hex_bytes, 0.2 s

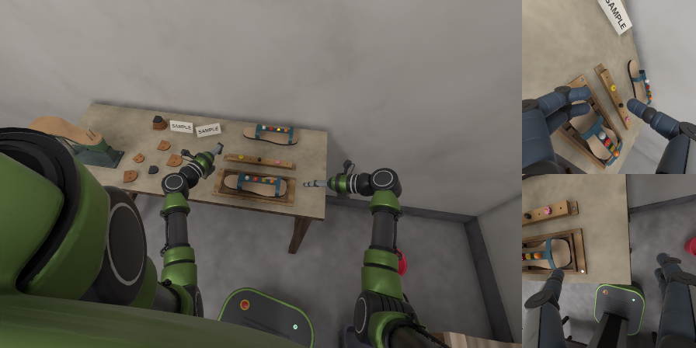R 235 809 419, -21 92 32, 95 26 -15, 126, tips 0 -75 146, 12 74 147, -12 74 147. L -170 787 540, 21 71 67, 56 -65 51, 45, tips 0 32 129, 12 -30 130, -12 -31 130. Camera 922, 0 86 51, 100 0 0

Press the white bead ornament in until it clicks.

done
